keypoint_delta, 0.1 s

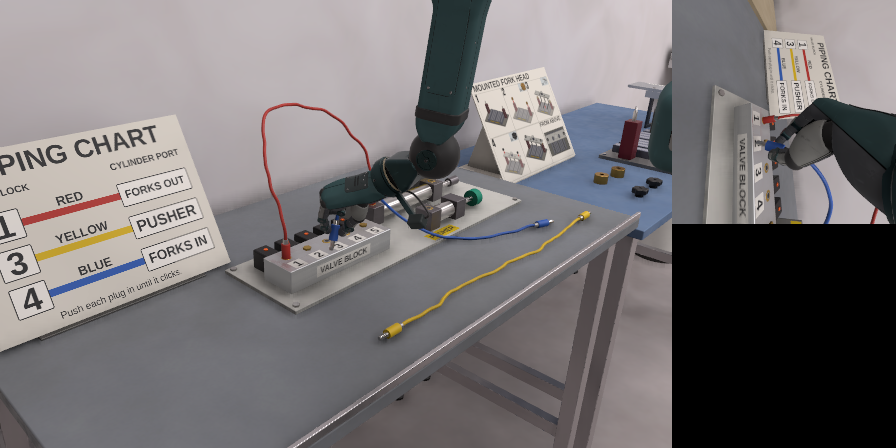R 1 441 978, -17 85 50, -98 -19 -3, 3, tips 17 34 125, 17 58 126, 6 45 62. Base. Camera 1403, 0 41 91, 100 -1 0

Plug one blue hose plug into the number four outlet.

R514505528505482526513487524t502517495i502485494m500500501 B500500500
